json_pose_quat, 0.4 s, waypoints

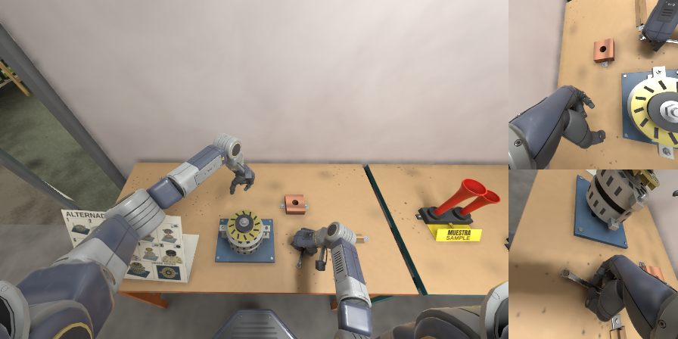R 383 -195 -1, -9 -15 -98, 49 85 -18, 1, tips 17 34 106, 19 56 108, 7 45 63, -10 43 56, -22 42 51. L 563 59 173, -23 34 -91, -52 75 41, 33, tips 15 -14 124, 15 -80 126, 6 -43 74, -10 -41 66, -22 -39 59. Base. Head 0 50. Camera 111 0 838, 64 0 -77, 0 -100 0
{"right": {"position": [0.383, -0.195, -0.001], "rotation": [0.023, -0.259, -0.962, 0.085], "gripper": 0.001, "thumb": [0.017, 0.034, 0.106], "index": [0.019, 0.056, 0.108], "middle": [0.007, 0.045, 0.063], "ring": [-0.010, 0.043, 0.056], "little": [-0.022, 0.042, 0.051]}, "left": {"position": [0.563, 0.059, 0.173], "rotation": [0.061, 0.290, -0.934, -0.200], "gripper": 0.033, "thumb": [0.015, -0.014, 0.124], "index": [0.015, -0.080, 0.126], "middle": [0.006, -0.043, 0.074], "ring": [-0.010, -0.041, 0.066], "little": [-0.022, -0.039, 0.059]}, "base": [0.000, 0.000, 0.000], "head": [0.001, 0.872]}

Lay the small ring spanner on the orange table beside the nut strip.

{"right": {"position": [0.383, -0.196, 0.001], "rotation": [0.023, -0.259, -0.962, 0.086], "gripper": 0.018, "thumb": [0.017, 0.022, 0.107], "index": [0.017, 0.073, 0.108], "middle": [0.007, 0.044, 0.067], "ring": [-0.010, 0.042, 0.059], "little": [-0.022, 0.041, 0.053]}, "left": {"position": [0.562, 0.061, 0.180], "gripper": 0.047, "thumb": [0.015, -0.004, 0.124], "index": [0.015, -0.089, 0.125], "ring": [-0.010, -0.041, 0.065], "little": [-0.021, -0.039, 0.060]}}
